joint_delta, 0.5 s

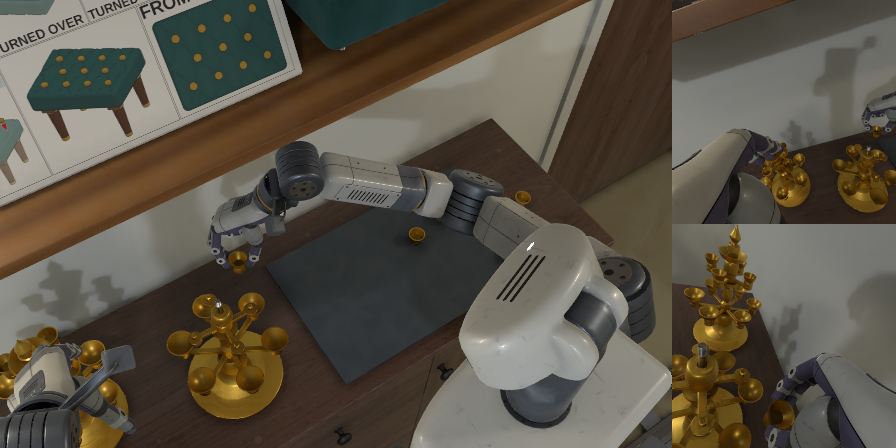R joints 62 16 -52 91 58 -78 24, 578 47 252, -15 17 -97, 78 63 -1, 22, tips 15 27 124, 24 63 125, 7 64 125, -10 42 56, -22 42 51. L joints 85 84 -34 113 105 -96 41, 400 361 521, 0 -34 -94, -100 0 0, 96, tips 15 12 123, 21 -106 124, 4 -106 125, -13 -107 122, -28 -104 102. Torso joints 750. Base. Camera -28 391 1351, 41 -39 -83, -68 -73 1

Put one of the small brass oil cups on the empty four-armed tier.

R562352463409406484628485t501511498i499495499m500494498r500500500l500500500 L501500501501501500502500 B500500500
